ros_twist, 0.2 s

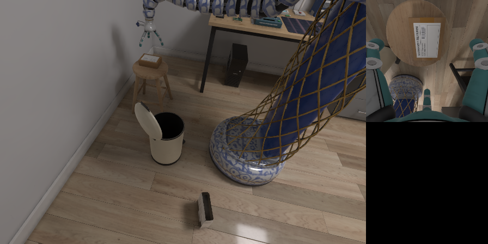R 900 -389 632, 0 0 -100, -52 -85 -1, 142, tips 0 -93 140, 80 47 140, -80 47 140. Camera 427 887 1249, 8 -66 -75, -98 -20 8

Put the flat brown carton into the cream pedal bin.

twist: {linear: {x: 0.000, y: 0.000, z: -0.075}, angular: {x: 0.00, y: 0.00, z: 0.00}}
gripper: {position: 0.142}
thumb: {thumb_x: 0.000, thumb_y: 0.000, thumb_z: 0.000}
index: {index_x: 0.000, index_y: 0.000, index_z: 0.000}
middle: {middle_x: 0.000, middle_y: 0.000, middle_z: 0.000}
